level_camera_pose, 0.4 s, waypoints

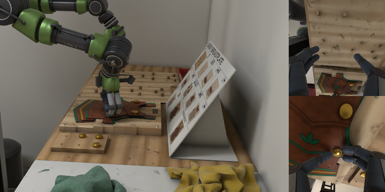R -97 441 1054, 1 100 0, 42 0 -91, 24, tips 0 -21 130, 12 20 130, -12 20 131. L -115 350 1423, -1 100 -1, 100 1 -3, 89, tips 0 53 145, 12 -52 147, -12 -53 147. Base. Camera 453, 1 33 94, 100 -4 0
R476610513501600500542500409024t500500500i500500500m500500500 L471587606499600499600501497089t500500500i500500500m500500500 B500500500

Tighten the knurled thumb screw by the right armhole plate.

R476610513503600500600497493024 Li500499500
